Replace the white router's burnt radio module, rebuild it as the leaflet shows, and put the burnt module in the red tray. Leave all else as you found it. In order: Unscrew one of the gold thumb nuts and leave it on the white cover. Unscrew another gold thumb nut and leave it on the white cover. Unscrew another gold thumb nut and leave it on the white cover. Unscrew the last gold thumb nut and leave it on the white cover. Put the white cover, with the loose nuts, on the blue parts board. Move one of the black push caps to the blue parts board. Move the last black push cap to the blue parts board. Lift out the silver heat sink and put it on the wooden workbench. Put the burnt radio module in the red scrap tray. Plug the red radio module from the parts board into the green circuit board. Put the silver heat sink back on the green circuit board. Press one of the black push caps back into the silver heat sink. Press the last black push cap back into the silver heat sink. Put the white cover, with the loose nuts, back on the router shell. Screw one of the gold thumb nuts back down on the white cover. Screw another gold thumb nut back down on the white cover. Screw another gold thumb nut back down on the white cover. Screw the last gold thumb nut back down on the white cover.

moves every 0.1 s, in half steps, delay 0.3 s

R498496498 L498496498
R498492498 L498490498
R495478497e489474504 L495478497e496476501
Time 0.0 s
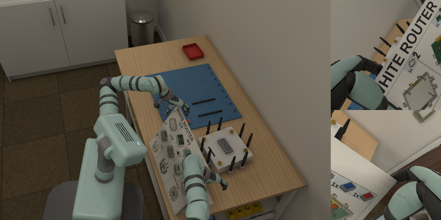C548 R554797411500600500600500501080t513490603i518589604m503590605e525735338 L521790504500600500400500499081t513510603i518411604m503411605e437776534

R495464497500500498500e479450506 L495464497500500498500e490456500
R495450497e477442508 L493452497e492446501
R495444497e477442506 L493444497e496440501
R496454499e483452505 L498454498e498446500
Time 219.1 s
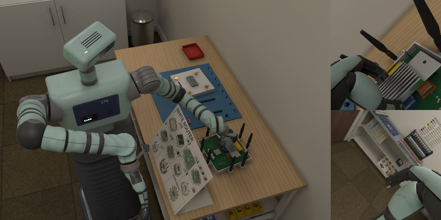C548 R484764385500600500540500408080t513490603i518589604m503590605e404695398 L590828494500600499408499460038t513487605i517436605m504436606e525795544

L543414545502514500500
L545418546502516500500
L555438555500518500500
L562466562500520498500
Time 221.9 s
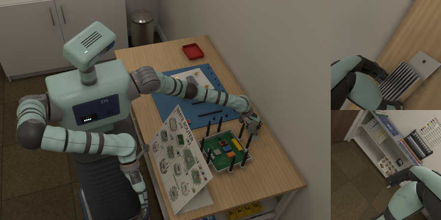C548 R484764385500600500540500408080t513490603i518589604m503590605e404695398 L630848531499600500400499503043t512489604i517433605m503433605e536787541

Lt500507500i500494500m500495500
Lt500503500i501497500
Lt500499500
hold
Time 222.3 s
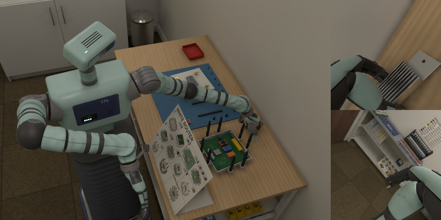C548 R484764385500600500540500408080t513490603i518589604m503590605e404695398 L630848531499600500400499503058t512497604i517426605m503426605e536787541

hold
L496482501
L496470501
L498468500
L498470500
L496480501
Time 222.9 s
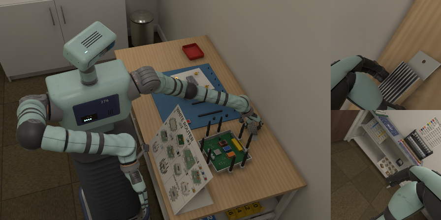C548 R484764385500600500540500408080t513490603i518589604m503590605e404695398 L630846531499600500400499503057t512496604i518426605m503426605e536787542

hold
hold
L498496500
Lt500502500i499498500m500504499
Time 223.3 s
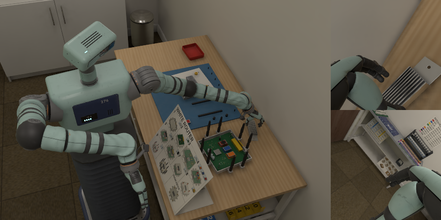C548 R484764385500600500540500408080t513490603i518589604m503590605e404695398 L630841531499600500400499503057t512496604i518426605m503426605e535786544

Lt501506500i498493500m500518492
Lt500511500i496488499m501531477
Lt500513499i496488498m502531466
Lm502519467
Lm501507480
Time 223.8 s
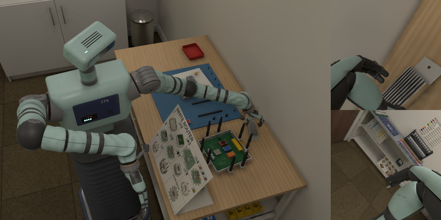C548 R484764385500600500540500408080t513490603i518589604m503590605e404695398 L630841531499600500400499503057t513499605i517421606m503438600e535786544

hold
Lm500500497
hold
hold
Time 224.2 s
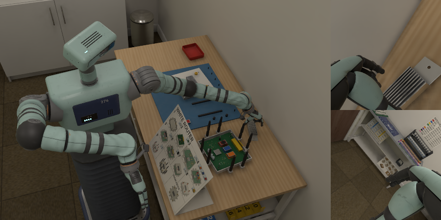C548 R484764385500600500540500408080t513490603i518589604m503590605e404695398 L630841531499600500400499503060t512510603i513412604m505463564e535786544

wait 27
L496482501t500499500i499503501
L492466501t500494501i499511497
L480444502500496498500t501491499i500517489
L464428501500492498500t500488494i500515487
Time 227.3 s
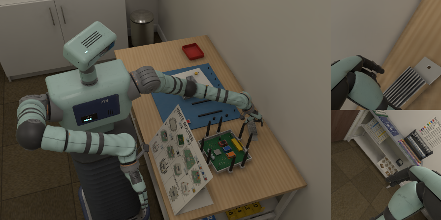C548 R484764385500600500540500408080t513490603i518589604m503590605e404695398 L630840531499600500400499503060t512510603i513412604m505463563e535786544

L445424500500490500500t500487488i500506492
L433426500498486500500t500489488i500502496
L427432500498484502500t500492499i501506498m500500499
L424436494500484502500t499503501i500501499m500501500
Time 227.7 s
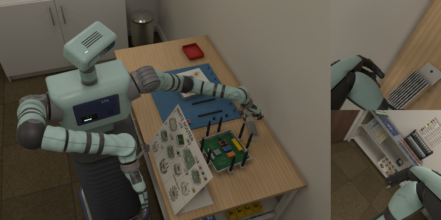C548 R484764385500600500540500408080t513490603i518589604m503590605e404695398 L623827531500600500400500498037t513496599i513431593m505463563e529785553

L424450484500482502500t500498498i500502499m500501500
L428466477500482502500t500490495i501508498m500500498
L445478478500486502500t500501498i500498500m500499500
L464486482498490502500t500501499i500498501
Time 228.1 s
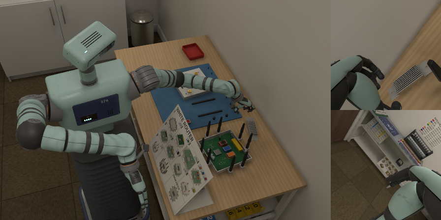C548 R484764385500600500540500408080t513490603i518589604m503590605e404695398 L607814529501600500401501485031t513492595i513433591m505464562e519785561

L480494492t500504499i499494501m500500501
hold
L498496502500500500500
hold
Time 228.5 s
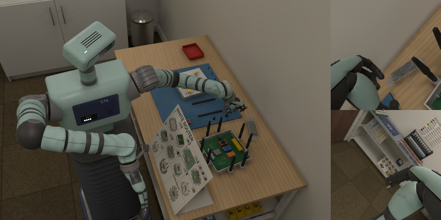C548 R484764385500600500540500408080t513490603i518589604m503590605e404695398 L599811526500600500403500477029t513489592i513433591m505463562e516787561

L496498499
L488502490500498500500
L480508479500494500500
L468518461500488500500
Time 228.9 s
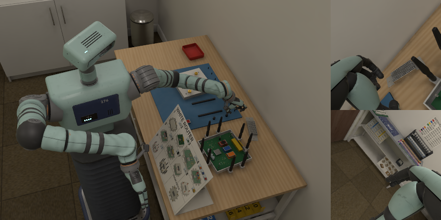C548 R484764385500600500540500408080t513490603i518589604m503590605e404695398 L599811526500600500403500477029t513490591i513432591m505463562e516787561

L457530445500484500500
L454540438500484500500
L458550437500484500500
L466560447500486500500
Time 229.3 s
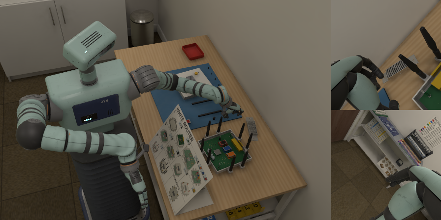C548 R484764385500600500540500408080t513490603i518589604m503590605e404695398 L593816517500600500405500469030t513490591i513432591m505463562e515792557

L475564462500490500500
L484550479
L492532491500498500500
L496516499
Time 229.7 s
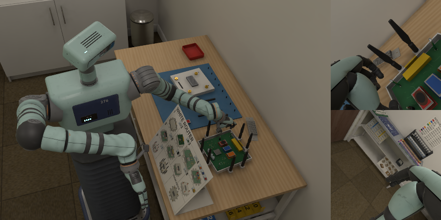C548 R484764385500600500540500408080t513490603i518589604m503590605e404695398 L585829506501600500408501460030t513490591i513432591m505463562e511801548

hold
hold
hold
L498506502
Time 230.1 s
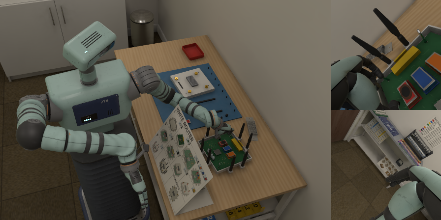C548 R484764385500600500540500408080t513490603i518589604m503590605e404695398 L585834504500600500409501459030t513490591i513432591m505463562e510802547

L498520502
L498536500
L496548501
L496540501
L498526500e503496504
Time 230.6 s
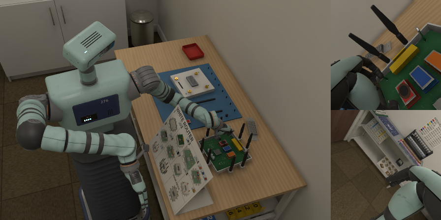C548 R484764385500600500540500408080t513490603i518589604m503590605e404695398 L585839505500600500409500459030t513490591i513432591m505463562e509802547

L498512500e505496505
hold
hold
hold
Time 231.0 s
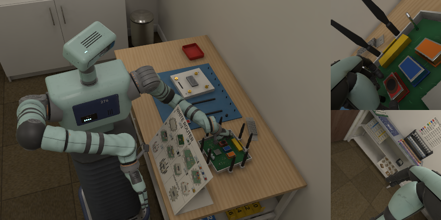C548 R484764385500600500540500408080t513490603i518589604m503590605e404695398 L585846505500600500409501459030t513490591i513432591m505463562e509802548

Lt500497499i500503500
Lt501494499i501505500
hold
Li501505500
Lt500499500
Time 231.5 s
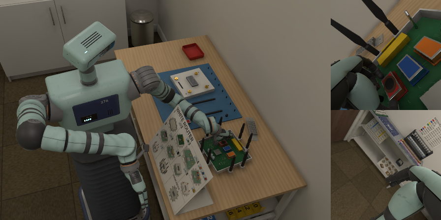C548 R484764385500600500540500408080t513490603i518589604m503590605e404695398 L585847505500600500409500459026t513487590i513434591m505463562e509802548

Lt500490498i501511496m500500498
Lt501482495i503518492m500500497
Lt502479494i504519491
Lt502479493i504521491m500500497
L498494500t502478492
L498492500m500500497
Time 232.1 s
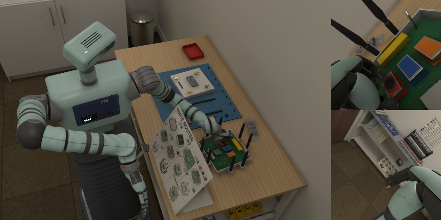C548 R484764385500600500540500408080t513490603i518589604m503590605e404695398 L585846505500600500409500459022t514485591i514437591m505463560e509802548

L498490500i502521490
L498490500
Lm500500498
hold
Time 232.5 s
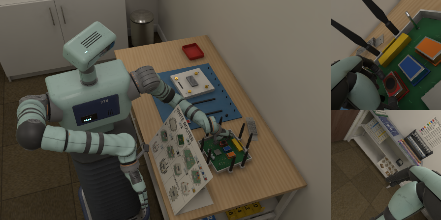C548 R484764385500600500540500408080t513490603i518589604m503590605e404695398 L585846505500600500409500459022t514484591i514437592m505463557e509802548

hold
L498484502t501481492i504519492m500499498
L498472502t501483493i503517493
L501464506500498502500t500484494i502515494
L511456516500496502500t500485495
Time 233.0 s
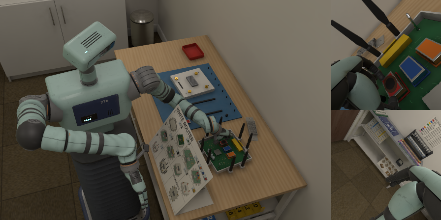C548 R484764385500600500540500408080t513490603i518589604m503590605e404695398 L585845505500600500409500459022t514484592i513437591m505463555e509802548

L529452533498492500500t500486495i502514495
L543450553498486500500i502513495e527480511
L549444566500484500500t501487496
L548440572500482500500i502513496
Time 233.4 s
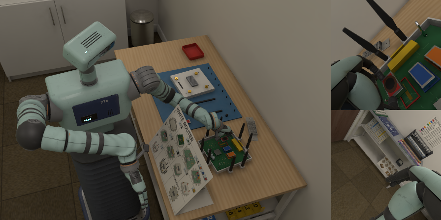C548 R484764385500600500540500408080t513490603i518589604m503590605e404695398 L587837507500600500410500457022t514484591i514437591m505462553e511801548

L537438578500480500500t501488496
L520436584500480500500
L498434586500480500500i502512496
L481436585500482500500e487482531
